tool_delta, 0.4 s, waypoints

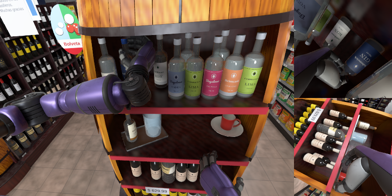R 330 753 434, 66 37 65, -70 0 72, 106, tips 26 16 218, 37 148 220, 7 147 219, -22 149 213, -48 152 191. L -121 206 776, -60 -24 76, -79 2 -62, 24, tips 25 -58 216, 37 -107 219, 7 -109 219, -22 -105 213, -48 -108 191. Camera 779, -4 54 84, 100 8 0

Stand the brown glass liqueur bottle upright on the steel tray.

R500501500t500500500i500500500m500500500r500500500l500500500 L504500500500500501505t500503500i501496500m500497500r500497500l500496500
